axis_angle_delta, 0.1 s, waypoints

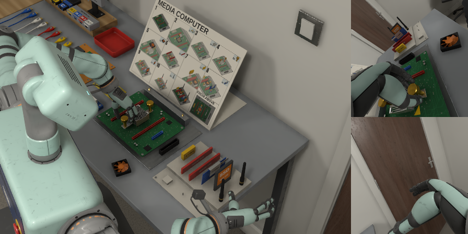R 439 -176 257, 72 60 -34, 67 -74 11, 81, tips 13 -10 103, 18 89 104, 3 90 105. L 349 387 63, -1 1 -100, -61 79 1, 27, tips 13 -19 105, 18 -59 105, 3 -59 106. Base. Camera -85 -733 1306, 34 61 -72, 88 -48 1

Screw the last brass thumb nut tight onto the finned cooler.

right position: 0.0 0.0 0.0
left position: 0.0 0.0 0.0; rotation: -0.02 -0.02 1.00 16.0; gripper: 2.8; thumb: 0.0 0.1 0.0; index: 0.0 0.0 0.0; middle: 0.0 0.0 0.0
base: 0.0 0.0 0.0
